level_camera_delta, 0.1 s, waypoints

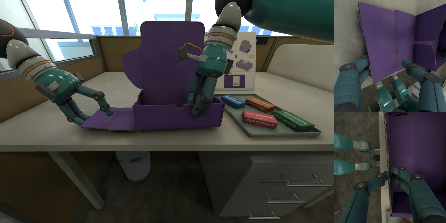R 71 151 251, -26 94 -21, -5 21 98, 0, tips 0 -8 144, 12 6 146, -12 6 146. L -198 188 269, 57 82 1, 82 -57 0, 50, tips 0 34 145, 12 -33 147, -12 -33 147. Base. Head 0 32. Camera 224, 0 53 85, 100 0 0

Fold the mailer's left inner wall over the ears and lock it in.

R497522500500500496500t500524486i500482491m500485493 L507468511500500500499t500500500i500501499m500500500 B500500500 E497500
